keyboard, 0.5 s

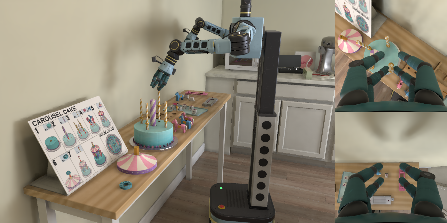R 135 240 2441, -46 86 20, 39 0 92, 34, tips 19 -25 131, 19 25 131, -19 25 131, -19 -25 131. L -59 340 1552, -49 86 -11, -21 0 98, 27, tips 19 22 131, 19 -22 131, -19 -11 130, -19 11 130. Base. Camera 1483, 0 29 96, 100 0 0

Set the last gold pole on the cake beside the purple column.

L> d1 f9 w1
